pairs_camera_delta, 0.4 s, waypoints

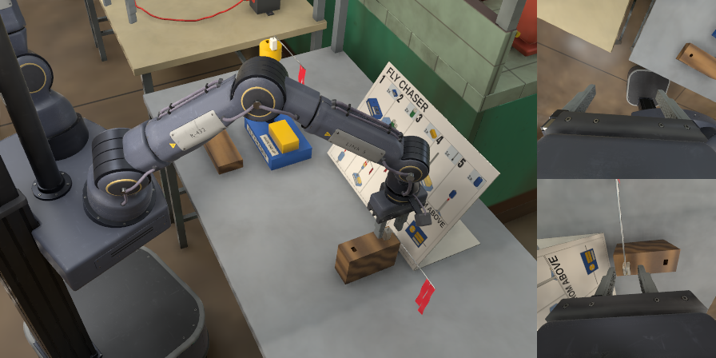R 261 107 1244, -3 64 76, -91 29 -28, 40. L -400 -454 1532, -1 68 73, 69 53 -49, 110. Base. Camera 1109, 1 -68 -73

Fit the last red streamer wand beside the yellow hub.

R: position x=-1 y=+13 z=+15 rotation rx=+0.5 ry=-0.1 rz=+0.1 | L: position x=+0 y=+0 z=+0 rotation rx=+0.0 ry=+0.0 rz=+0.0 | base forward=+0 left=+0 turn_left=+0.0
